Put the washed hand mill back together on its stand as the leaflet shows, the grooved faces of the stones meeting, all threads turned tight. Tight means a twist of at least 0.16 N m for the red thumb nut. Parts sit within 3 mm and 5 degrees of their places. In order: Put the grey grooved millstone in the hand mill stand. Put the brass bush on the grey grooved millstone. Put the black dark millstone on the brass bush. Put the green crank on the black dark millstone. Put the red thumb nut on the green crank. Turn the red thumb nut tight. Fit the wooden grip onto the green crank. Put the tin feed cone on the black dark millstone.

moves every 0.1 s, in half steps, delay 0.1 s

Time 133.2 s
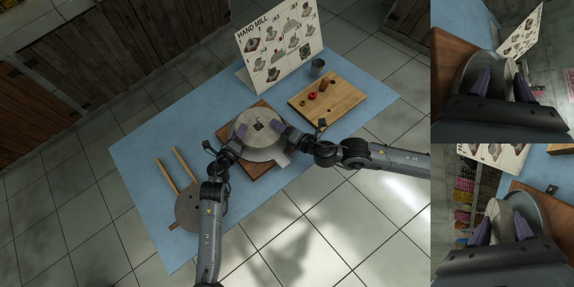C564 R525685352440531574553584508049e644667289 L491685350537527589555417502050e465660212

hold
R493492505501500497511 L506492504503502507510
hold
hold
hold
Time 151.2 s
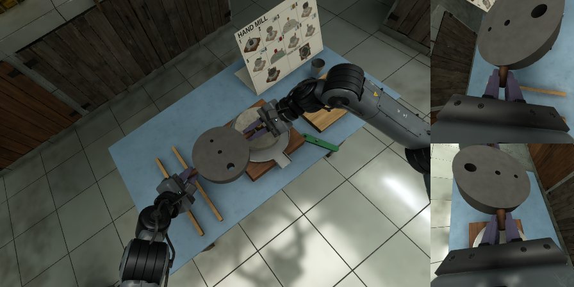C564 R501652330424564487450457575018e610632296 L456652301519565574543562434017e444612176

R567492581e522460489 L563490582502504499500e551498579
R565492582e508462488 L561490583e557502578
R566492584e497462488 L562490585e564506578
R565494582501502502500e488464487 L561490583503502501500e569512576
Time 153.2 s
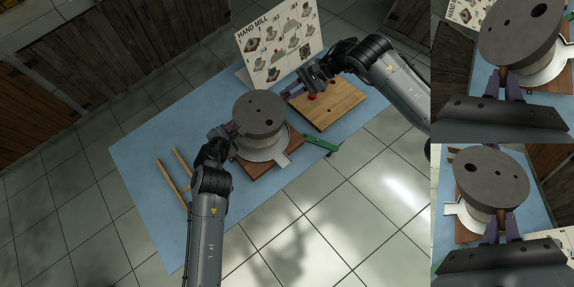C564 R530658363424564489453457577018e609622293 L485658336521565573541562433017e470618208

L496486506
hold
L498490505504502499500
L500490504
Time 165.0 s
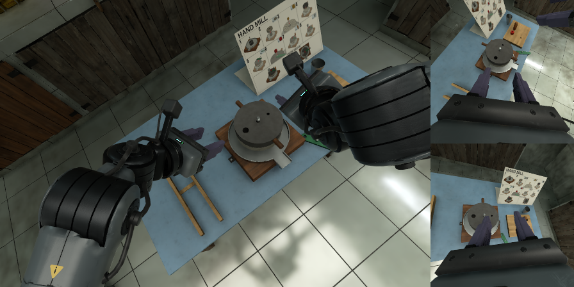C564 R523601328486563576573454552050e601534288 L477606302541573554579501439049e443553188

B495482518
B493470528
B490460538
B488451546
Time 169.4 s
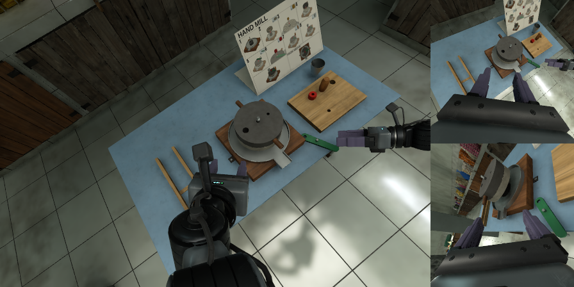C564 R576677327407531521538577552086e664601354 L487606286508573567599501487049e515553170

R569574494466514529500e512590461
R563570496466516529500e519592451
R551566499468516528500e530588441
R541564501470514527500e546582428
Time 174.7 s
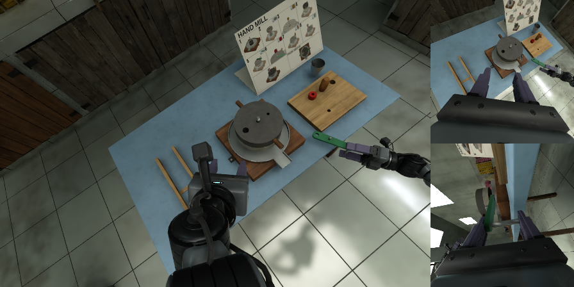C564 R588704329407501536501600500065e684637318 L487606286508573567599501487049e515553170

R500460500
R498478501
hold
hold
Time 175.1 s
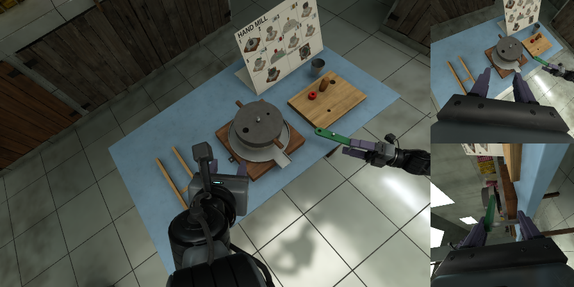C564 R588699329407501536501600500065e686634321 L487606286508573567599501487049e515553170

R500498500
hold
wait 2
R489486511490502496500
R478474520477504490500
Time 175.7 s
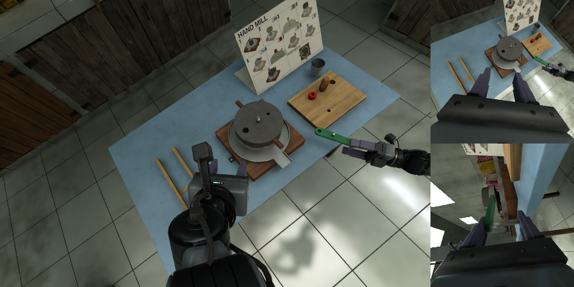C564 R587698330407504536502600496065e686632323 L487606285508574567599501487049e515553170

R468458532464508484500
R463450536453512480500
R460446535449514480500
R462444535449516480500
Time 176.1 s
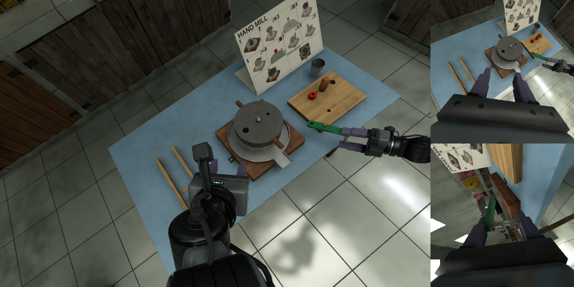C564 R580688337413531539515591462065e685616338 L487606286508573567599501487049e515553170

R465444538451520481500
R468444539454522482500
R473448535457522485500
R476450531460524486500
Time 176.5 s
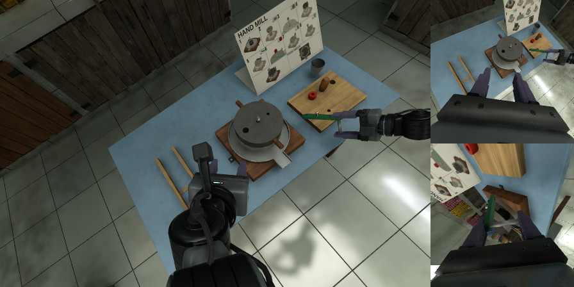C564 R573677345426557535519569430065e678591352 L487606286508573567599501487049e515553170

R478454530462526487500
R479454534464526486500
R479452534464528486500
R479448539462532487500
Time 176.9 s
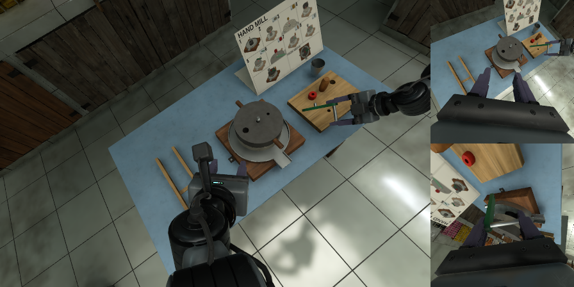C564 R568667352440574530509544411065e673574356 L487606286508573567599501487049e515553170

R478446541463536489500
R475442545462542491500e484592498
R472438548460544492500e458610497
R469436547461546499500e440580500
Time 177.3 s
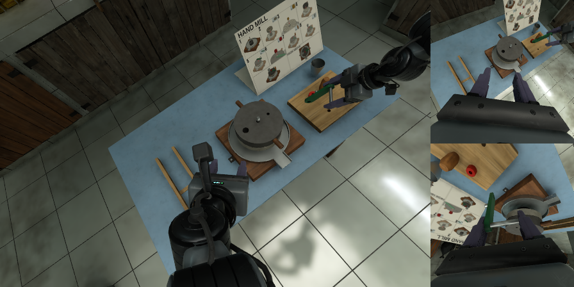C564 R564654362454586522483516403065e669589356 L487606286508574567599500487049e515553170

R464436545463546504500e440530507
R461444543465546514500e458500508
R459446542467542524500e483490505
R458460534466536533500e511488500
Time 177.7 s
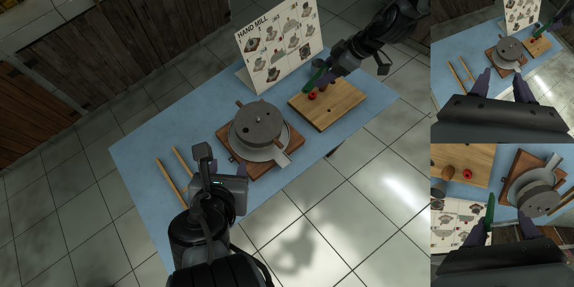C564 R556641372452587514451487414065e661592357 L487606286508573567599501487049e515553170

R456470524467528541500e533484496
R458482515466520544500e543480494
R459488506465512546500e538484493
R461496499462506545500e529500493
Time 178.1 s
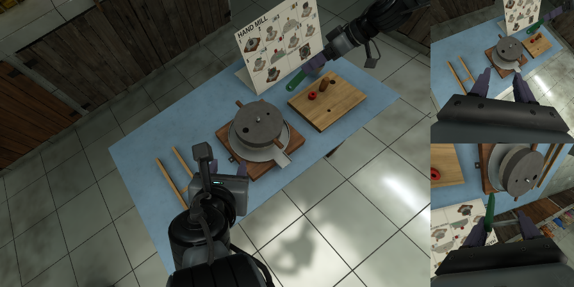C564 R546637375425567500450445433065e669589356 L487606286508573567599501487049e515553170

R462502491460502544500e515532490
R462508487456496541500e500566485
R465514484455492538500
R466518479452490536500
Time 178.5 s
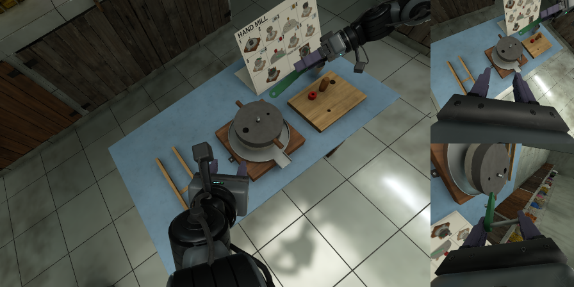C564 R539639373411542482470417453065e669601353 L487606286508573567599501487049e515553170

R467522477451486533500
R467528472451482528500
R467528472452482526500
R473534476460484518500
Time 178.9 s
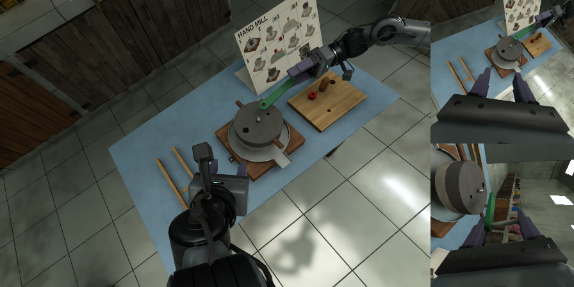C564 R532644367409511460494401486065e656618348 L487606286508573567599501487049e515553170

R482538481472490511500
R492536490485494506500
R499534496
R499522503
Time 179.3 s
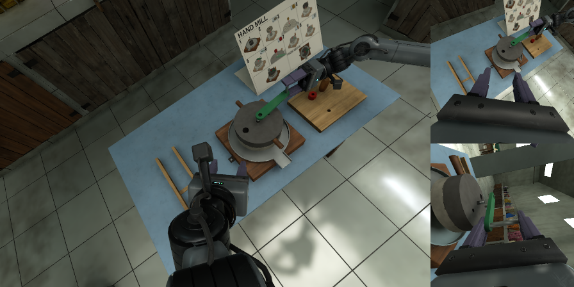C564 R529653365411500454500400499065e647622346 L487606286508573567599501487049e515553170

hold
hold
R500498500
hold
R500498500498500501500
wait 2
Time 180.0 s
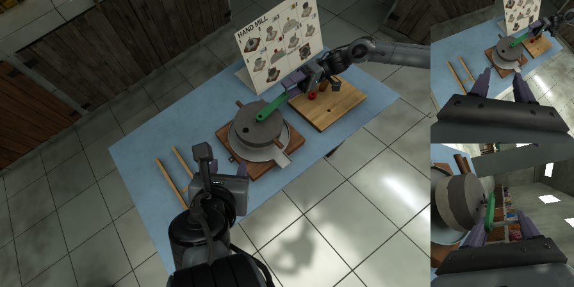C564 R529654365411501454500400499065e647622346 L487606286508573567599501487049e515553170

R498502501499504503500
R499504503496510501500
R501506504496510501500
R502508506497508503500
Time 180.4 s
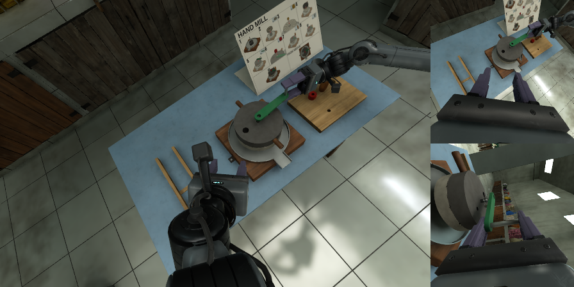C564 R529655365409500459500400500065e649625344 L487606286508573567599500487049e515553170

R500510504499504503500
R498512501
R497514499
R498516501
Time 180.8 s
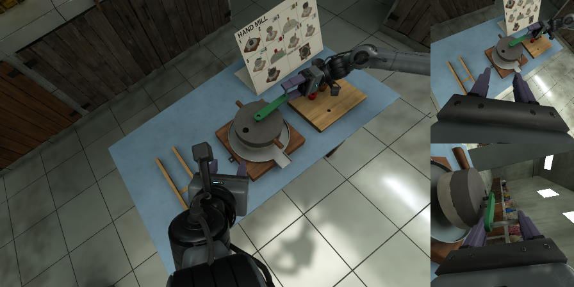C564 R529658365408500461500400500065e649627343 L487606286508573567599501487049e515553170

R500516500
R500516500
R500518500
R499518503
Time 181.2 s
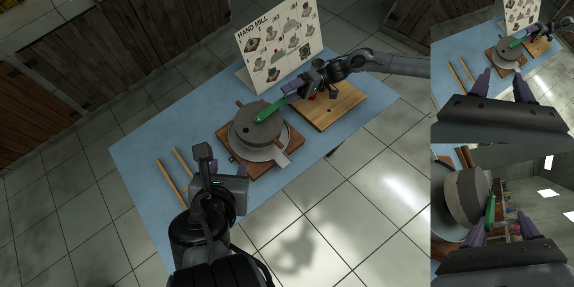C564 R529662365408500461500400500065e647627343 L487606286508573567599501487049e515553170

hold
R500502500
hold
hold
hold
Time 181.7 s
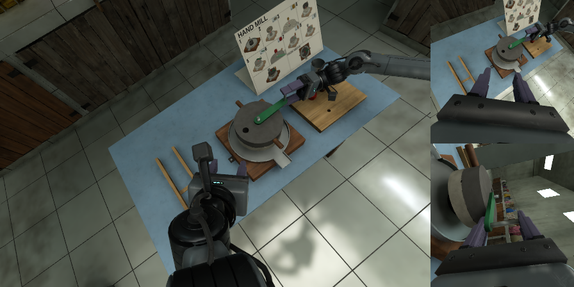C564 R529664366408500461500400500065e646627342 L487606286508573567599501487049e515553170

R500500500500500500517
hold
hold
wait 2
R500500500
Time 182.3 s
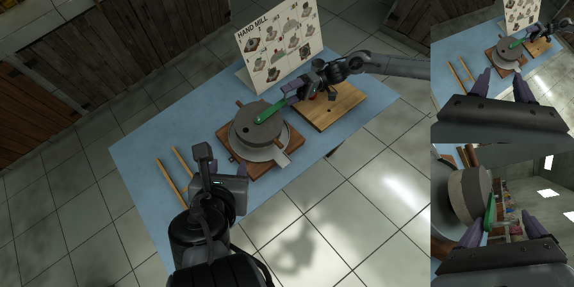C564 R529663366408499461501400500082e646627342 L487606286508573567599501487049e515553170

R505500502
R516500507
R526500511
R536500516
R536500516
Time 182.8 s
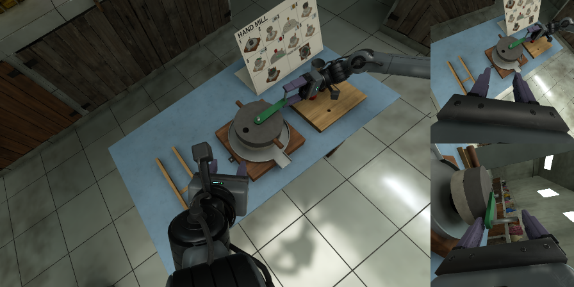C564 R533663367408499461500400500082e649627343 L487606286508573567599501487049e515553170

R529500512
R523504510504496499470
R523508510512490497500
R524512512520482496500
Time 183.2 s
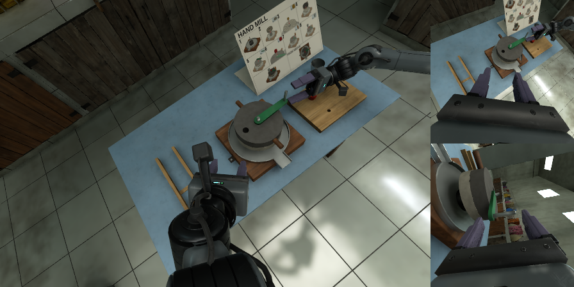C564 R541664370409502458500400496082e651623345 L487606286508573567599501487049e515553170

R523518510526476496500
R520520511531474496500
R519522510532474494500
R521522509532472494500
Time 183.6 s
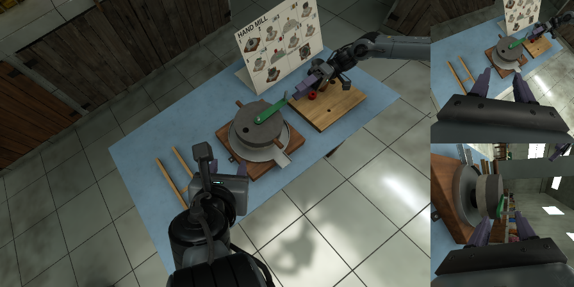C564 R545668372418513445499403477052e641612352 L487606286508573567599501487049e515553170

R521524509534470493500
R519524510535470495500
R521526509538468493500
R523530508544464491500
